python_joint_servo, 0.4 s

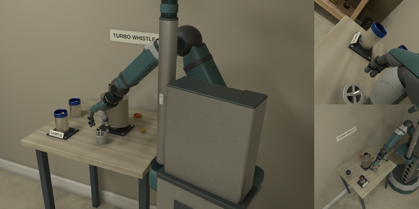R joints -91 26 107 10 0, 35 581 839, 0 0 -100, -1 100 0, 79, tips 15 0 124, 21 93 126, 4 93 125. Torso joints 491. Base. Camera -764 -304 1458, 74 54 -40, 59 -80 2
arm.servo_j([-1.587, 0.457, 1.869, 0.170, 0.002])
arm.gripper.move(0.079)
arm.move_thumb(0.015, 0.000, 0.124)
arm.move_index(0.021, 0.093, 0.126)
arm.move_middle(0.004, 0.093, 0.125)
torso.move(0.491)
base.move(0.000, 0.000, 0.000)

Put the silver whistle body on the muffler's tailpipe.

arm.servo_j([-1.588, 0.503, 1.885, 0.109, 0.003])
arm.gripper.move(0.064)
arm.move_thumb(0.015, 0.008, 0.124)
arm.move_index(0.021, 0.088, 0.126)
arm.move_middle(0.004, 0.084, 0.125)
